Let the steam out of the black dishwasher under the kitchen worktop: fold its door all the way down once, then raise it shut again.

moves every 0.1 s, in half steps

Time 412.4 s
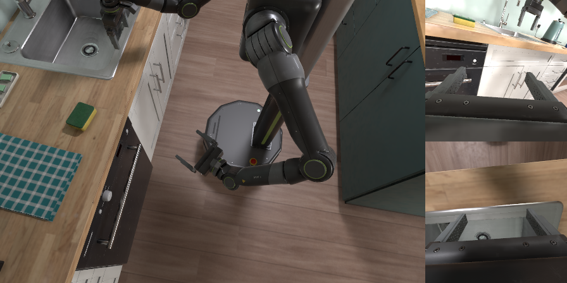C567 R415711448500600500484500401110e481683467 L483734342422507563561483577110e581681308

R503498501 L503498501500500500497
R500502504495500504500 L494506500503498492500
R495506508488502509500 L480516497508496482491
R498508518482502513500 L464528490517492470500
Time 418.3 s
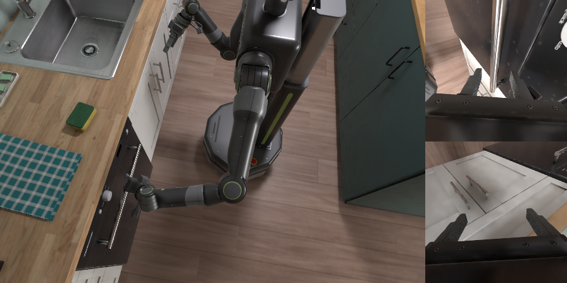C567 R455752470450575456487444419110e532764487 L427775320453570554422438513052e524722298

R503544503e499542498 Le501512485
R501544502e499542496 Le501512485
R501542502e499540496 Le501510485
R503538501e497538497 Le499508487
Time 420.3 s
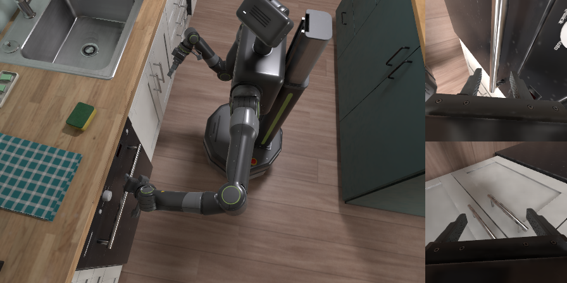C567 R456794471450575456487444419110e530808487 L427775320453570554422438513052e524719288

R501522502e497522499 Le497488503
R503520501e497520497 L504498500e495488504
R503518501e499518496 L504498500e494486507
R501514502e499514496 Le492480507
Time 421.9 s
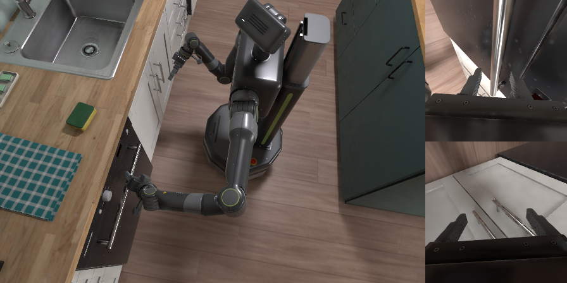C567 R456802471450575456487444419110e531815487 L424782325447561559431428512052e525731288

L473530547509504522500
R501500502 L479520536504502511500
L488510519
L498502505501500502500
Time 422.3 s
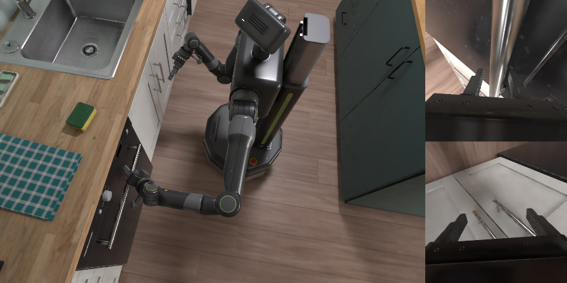C567 R455802471450575456487444419110e531815487 L419787333442552562440421510046e523750290

hold
L503498501500500500460
L503498501500500500460
L503498501500500500460
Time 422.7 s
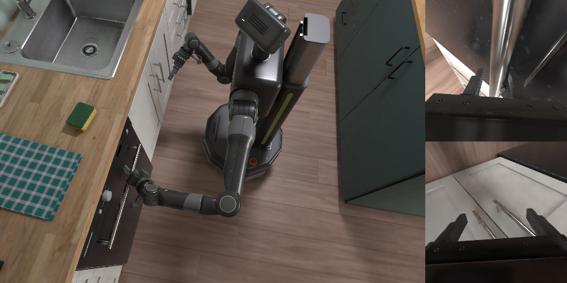C567 R456802471450575456487444419110e531815487 L419787333442552563440421510040e523751290

L503496501498500501460
hold
L503498501500500500500
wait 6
L504498500
L506498500
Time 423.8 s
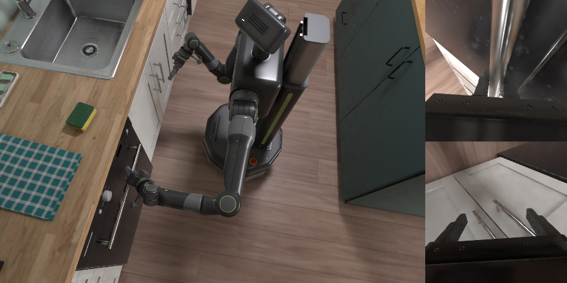C567 R455802471450575456487444419110e531815487 L419787333442552562440421510022e523750290

hold
hold
L516500498501500502500
L533502496500500506500
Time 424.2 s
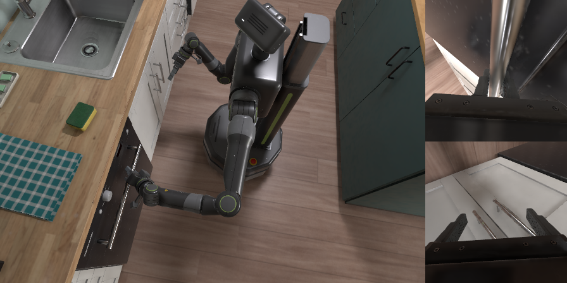C567 R455802471450575456487444419110e531815487 L419787333441551563441420510022e524749290

L553504493503502507500
L572508492503504507500
L580512491505504509500
L576512491506508511500
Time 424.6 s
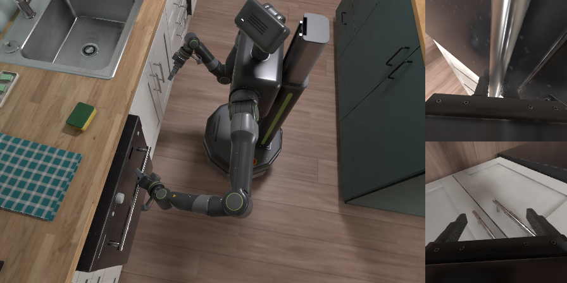C567 R456802470450575456487443419110e531815487 L431789331438545564448415508022e531733287

L566512494507508512500
L558510495506504521500
L555510494505500530500
L551510493504494533500
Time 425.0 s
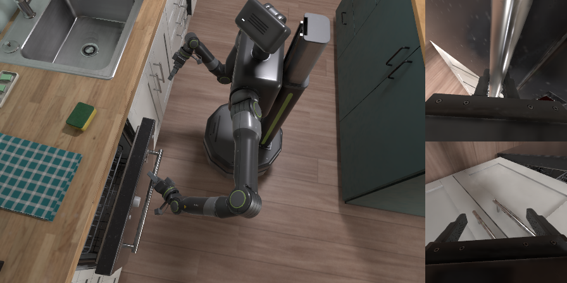C567 R455802471450575456487443419110e531815487 L443791329433531568463407506021e535727287

L548510492503488535500
L548510490502482533500
L551514489501476530500
L553516486499470526500
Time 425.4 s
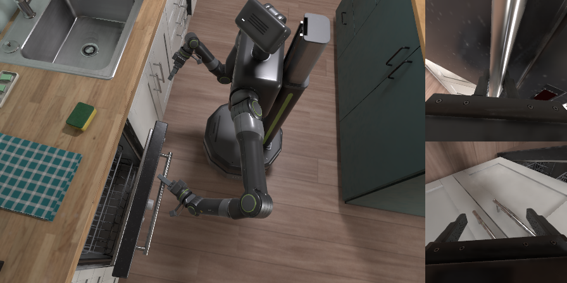C567 R456802471450575456487443419110e531815487 L453794327421514559484401503022e547734287

L556520485499468520500
L566528483500464511500
L576538482498464501500
L585548481495468493500
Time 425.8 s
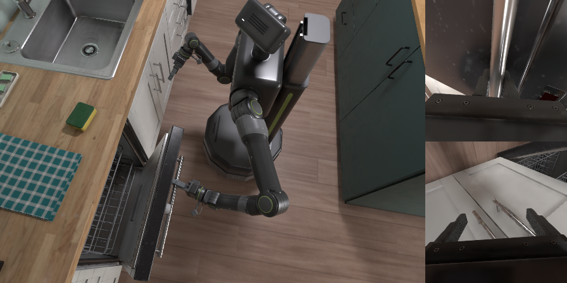C567 R456802471450575456487444419110e531815487 L466800323408507538493400501022e565743291

L589556481496474489500
L592562482495480487500
L588564484496484484500
L584566485497490486500
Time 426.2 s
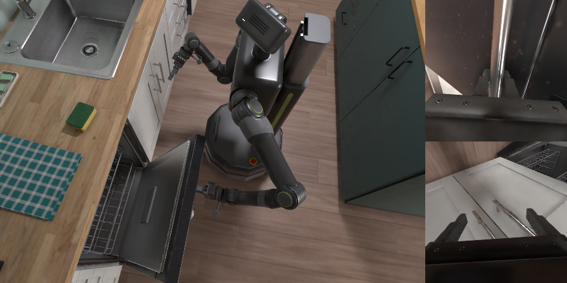C567 R456802471450575456487444419110e531815487 L485813319404515522485401502022e584749300

L580568487496492489500
L578572485496492491500
L574574487498494494500
L570576486500496500500
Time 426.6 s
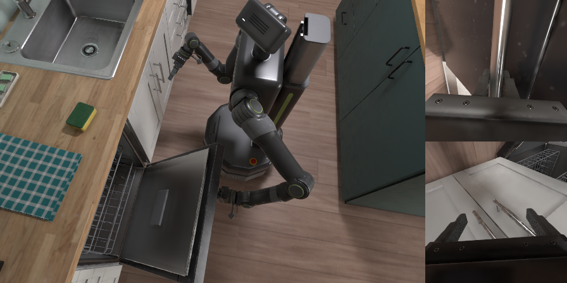C567 R456802471450575456487443419110e530815487 L502828316403519517482402503022e596758312

L566578488500496504500
L563580487501496508500
L560580488501496513500
L555582488501490515500
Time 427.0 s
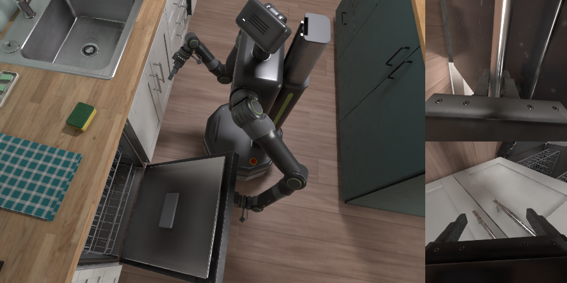C567 R456802471450575456487444419110e530815487 L516846314402511515490401501022e598775325

L552584485501484515500
L547588484500476511500
L543586484500470504500
L532570488499474496500
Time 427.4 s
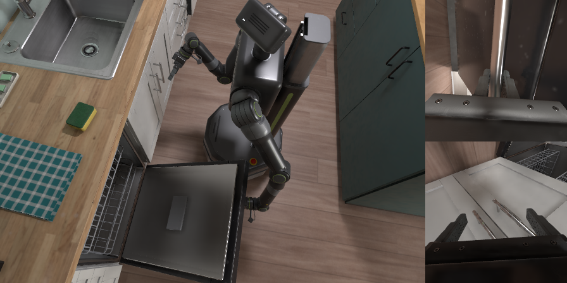C567 R456802471450575456487444419110e530815487 L527865311400503500497400500022e587795336

L520548490497480493500
L510524492
L502508495499494496500
hold
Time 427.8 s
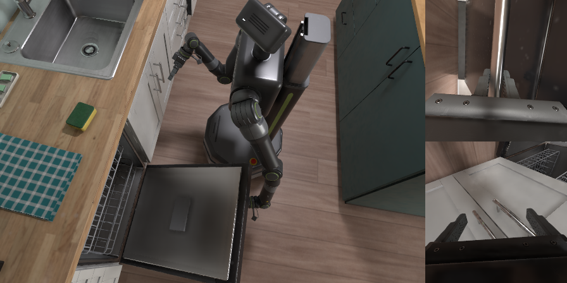C567 R456802471450575456487444419110e530815487 L530871310401505491495400501022e582800340

hold
L499500496499500498518
hold
hold
hold
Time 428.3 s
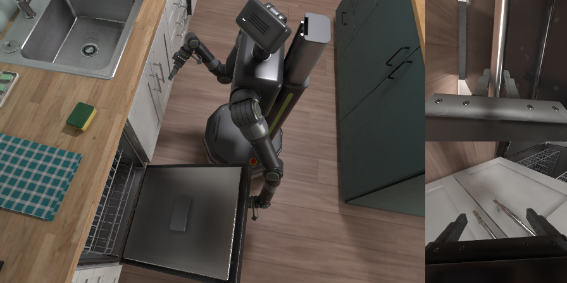C567 R456802471450575456487444419110e530815487 L530871310401506491494400501029e582800340

hold
hold
L504496500500500500505
L520498503501500497500
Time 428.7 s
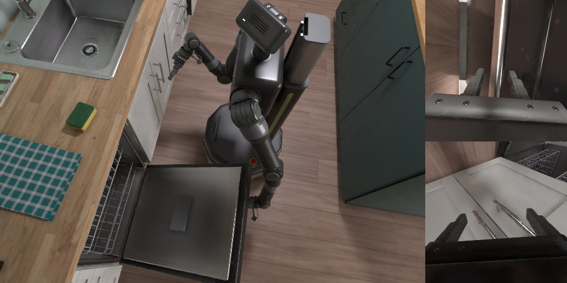C567 R456802471450575456487444419110e530815487 L530871310401506491493400501045e583799340

L541500506500500496511
L562496506501502491500
L579492500501504487517
L582482486501506485500
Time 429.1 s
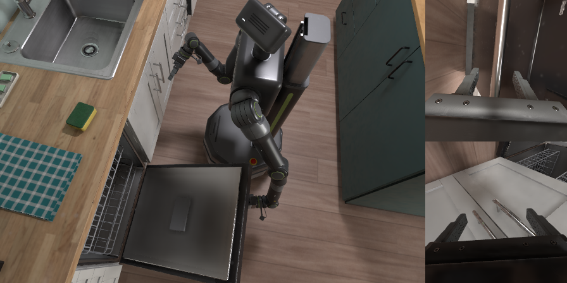C567 R456802471450575456487444419110e530815487 L543871310401513493486401500070e588796340

L577474477501510485520
L572466475503514484500
L569460478504516483516
L565450480504518488500
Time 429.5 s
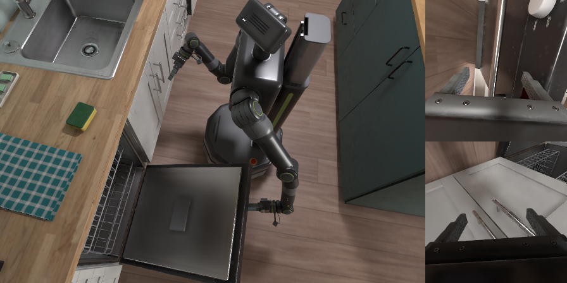C567 R456802471450575456487444419110e530815487 L559864305403526502474403500103e596786334

L558442482505520492500
L543434484508526493500
L530426484511530494500
L514426486513530495500
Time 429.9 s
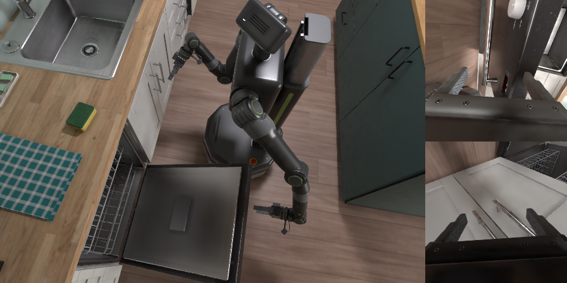C567 R456802471450575456487444419110e530815487 L569850301408531522468405500103e600773326

L498430490513530495500
L484436491513532495500
L473446491512530493500
L465462487508530488500
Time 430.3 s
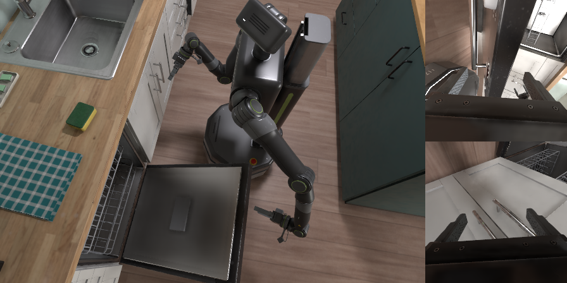C567 R456802471450575456487444419110e531815487 L566836298417532546463407499103e599761316

L459476483505528485500
L449494485501522480500
L445512495497518480500
L445526519494510485500
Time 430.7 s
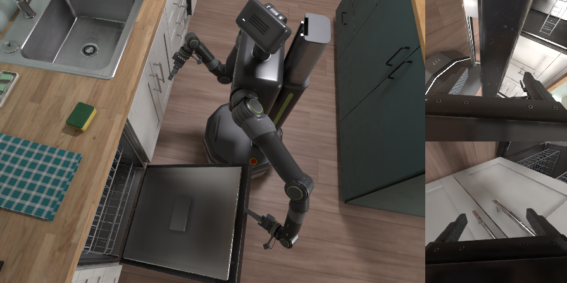C567 R456802471450575456487444419110e531815487 L556835296432542560451413505103e592753307

L446532538495504493500
L458528542497500497500
L472520532
L487508518
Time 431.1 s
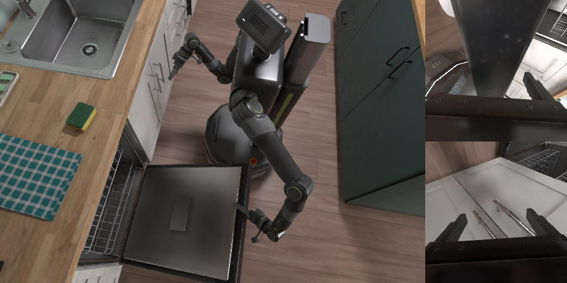C567 R456802471450575456487444419110e531815487 L546841303435546560448415508103e592753307

L496502506498500501500
hold
L502498499500500500468
hold
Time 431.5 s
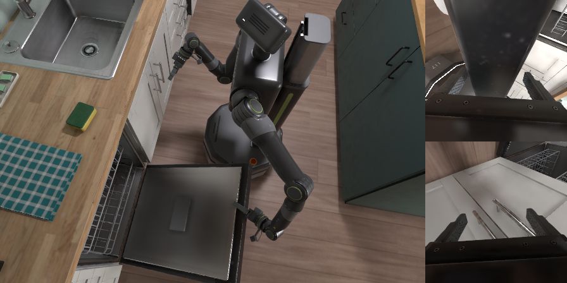C567 R456802471450575456487444419110e531815487 L545841304435546560448415508103e592753307

hold
hold
hold
hold
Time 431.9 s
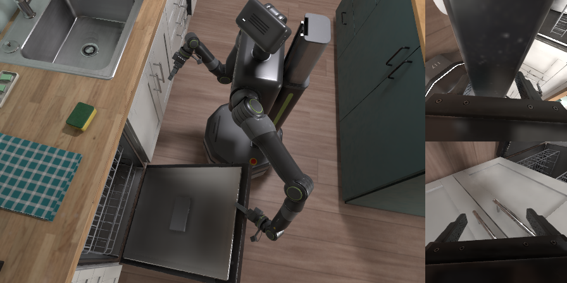C567 R456802471450575456487444419110e531815487 L545841304435546560448415508071e592753307

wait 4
L498500501
hold
hold
hold
L510514498494494496503
L522532496491488493507
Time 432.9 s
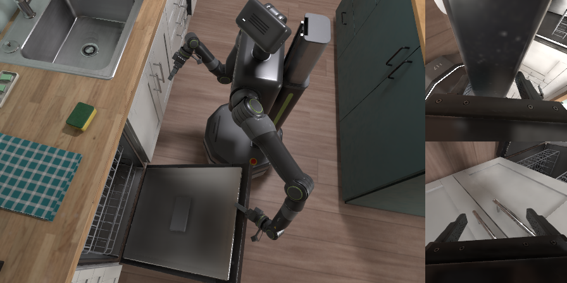C567 R456802471450575456487443419110e531815487 L546844304434549557446416509073e593753307

L533550492488484490500
L538562488482478487508
L537570486479474489500
L533568485478474493506
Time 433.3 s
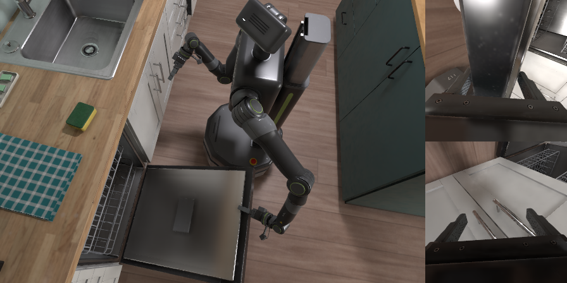C567 R456802471450575456487444419110e530815487 L554857301429558538440420510088e597760314

L529566487480474499500
L529564487481474501507
L527562486482474505500
L527562486481474507507
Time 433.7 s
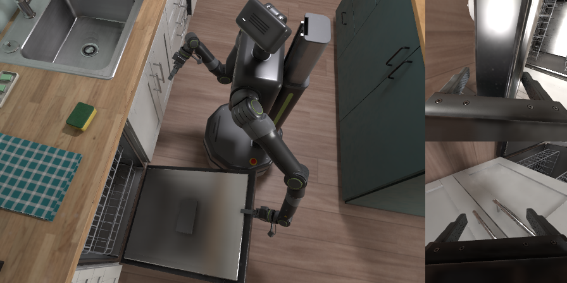C567 R456802471450575456487443419110e530815487 L560871298421560516441420509103e599772323

L525560486482474509500
L524556489484476508500
L518546491487480505503
L512532493491484504500
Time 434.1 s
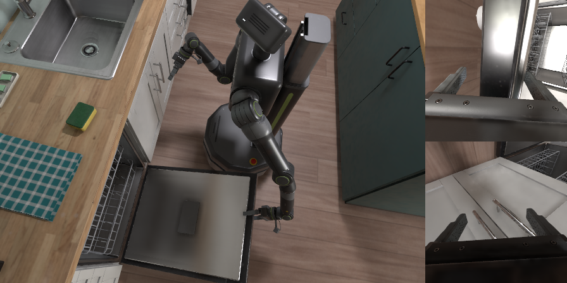C567 R456802471450575456487444419110e530815487 L564881296416555497445417509108e590789331

L505516496
L501506497
hold
L499502498499498498500
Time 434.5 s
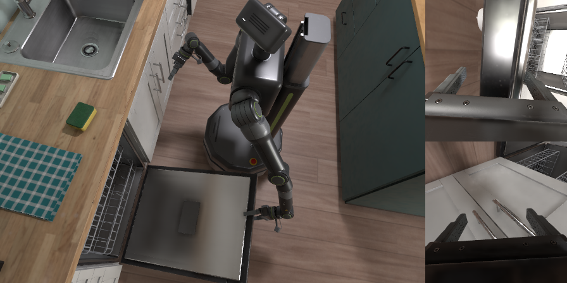C567 R456802471450575456487444419110e530815487 L564883296416554494445417509108e586793333

hold
hold
L500502500
R501506502e497508499 L500508500e502506499
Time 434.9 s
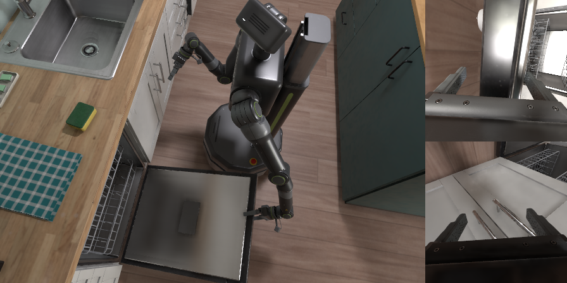C567 R456802471450575456487444419110e530815487 L564883296416554493445417509108e587793333

R501516502e497518499 L500518500e502516499
R502528499e497530499 L498530501e502528499
R502540499e501538497 L498542501e491544499
R500548500e507542495 L497554499e460570500
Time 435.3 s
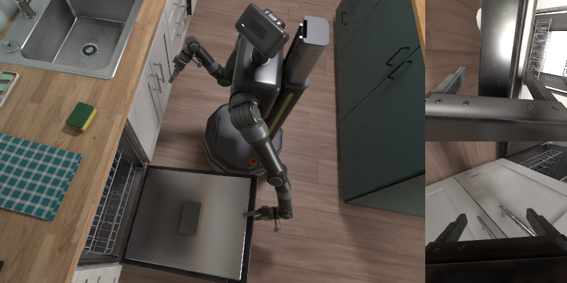C567 R456810471450575456487444419110e531821487 L565890296416554493446416509108e586799333

R500546500e506542498 L496554500e460568500
R501542502e502540499 L496550500e485550499
R501538502e500540500 L497546499e497540497
R501540502e499540498 L499546498e493542498
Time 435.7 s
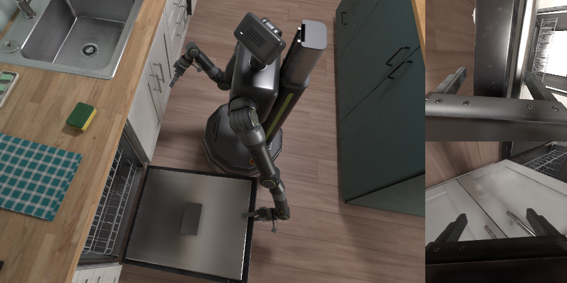C567 R456819471450575456487444419110e532830486 L565899296416554493446416509108e581812333

R500540500e499540498 L499546498e493544498
R502538499e497540499 L497544499e504536499
R503536501e498538501 L497546497e501538497
R501538502e498540501 L495546498e499540498
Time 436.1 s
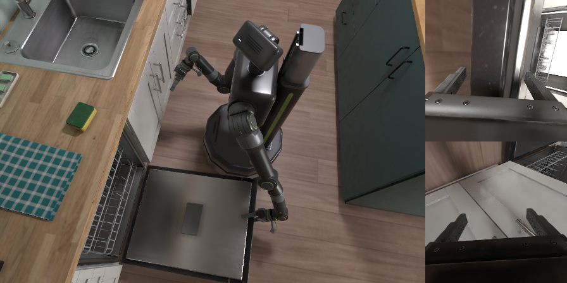C567 R456828471450575456487444419110e532839486 L565908296416554493446416508108e581821333

R500540500e498540501 L495548498e497540499
R500540500e499540498 L497548499e493544498
R500540500e499540498 L497550499e493544498
R500536500e498540501 L497546497e504536499
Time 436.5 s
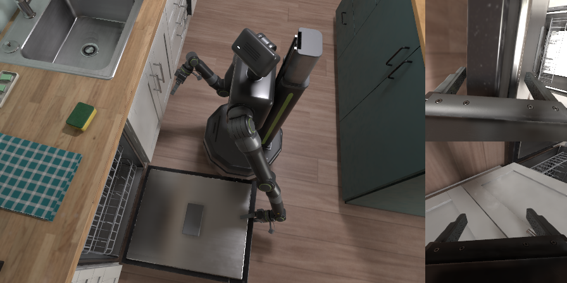C567 R456837471450575456487444419110e532848486 L565917296416553493446416508108e581830333

R501536502e498540501 L497546497e506536498
R501534502e496538501 L497544497e516528496
R502528499e491536504 L497538499e539510496
R502516499e490526502 L497524499e537500497
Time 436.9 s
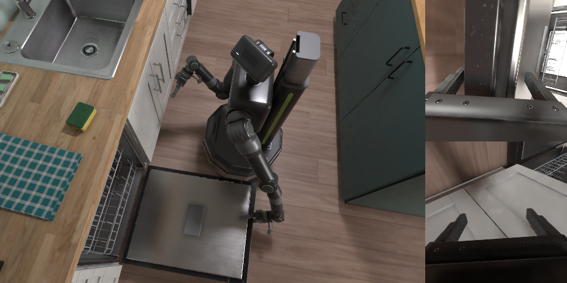C567 R456844471450575456487444419110e531856487 L565924296416553493446416508109e585835333

Le518498497
L497508499
hold
hold
hold
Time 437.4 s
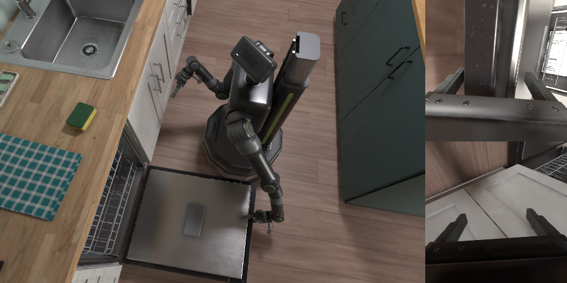C567 R456844471450575456487443419110e530858487 L565924296416553494446416509109e587835333

R500498500 L497506499
R500490500e498492501 L497500499e499492498
R501478502e498480501 L497488499e496482500
R501468502e500466500 L499470498e497468499
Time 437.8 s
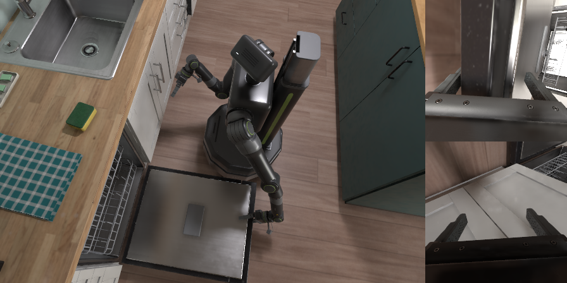C567 R456840471450575456487444418110e530855487 L564922296416554494446417509108e587833333

R501458502e500458500 L504454499e508452499
R501450502e494454500 L504444499e523436498
R501448502e492454501 L502444499e525434497
R501452502e494456500 L500448500e516444498
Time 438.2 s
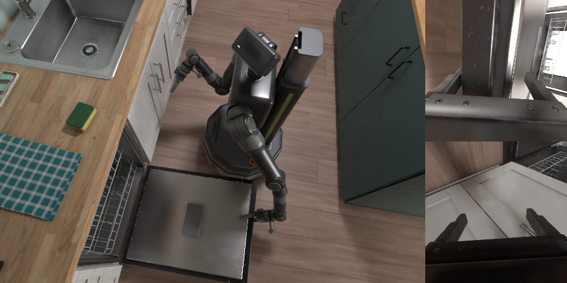C567 R456829471450575456487444418110e529846488 L564911296416554493445417509108e590821333

R501456502e497458499 L502452499e506452498
R500458500e501458497 L502456499e500458500
R500460500e500458496 L502456499e499458498
R501460502e501458497 L501456502e500458500
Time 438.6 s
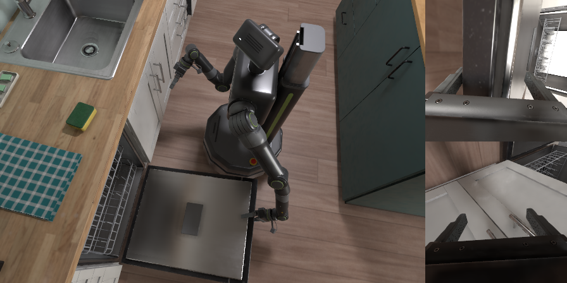C567 R456820471450575456487444419110e529836488 L564902296416554493445417509108e591811333

R501460502e501458497 L503456501e497458499
R501458502e501458497 L503456501e500456500
R501458502e499458498 L502456499e504456499
R501458502e499458498 L502456499e502456499
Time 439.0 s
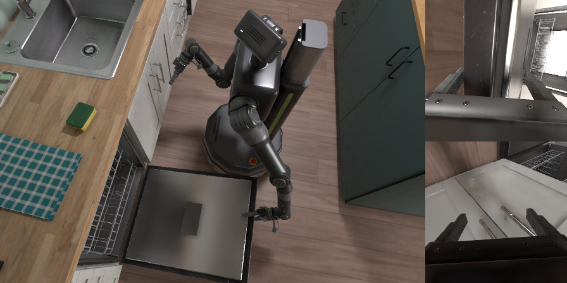C567 R456811471450575456487444419110e529827488 L564892296416554493445417509109e591802333

R501458502e499458498 L502456499e502456499
R501460502e500458496 L503456501e500458500
R501466502e506460493 L503462501e487468501
R501476502e510466492 L503472501e475484501
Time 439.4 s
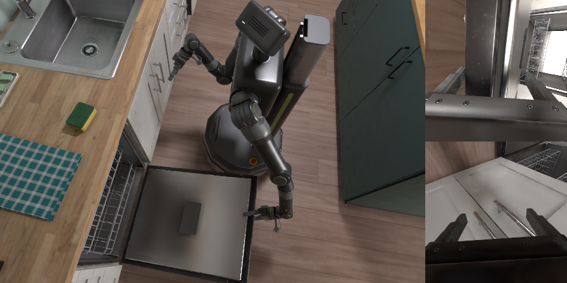C567 R456802471450575456487444418110e529818488 L564884296416554493445417509109e589794333

R501488502
hold
L502498499
hold
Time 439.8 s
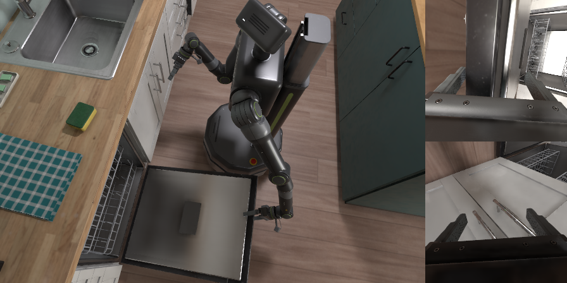C567 R456802471450575456487444419110e530816487 L564883296416555493445417509108e587793333

hold
L497484503504506499496
L489470506509514495488
L484452508512520493500
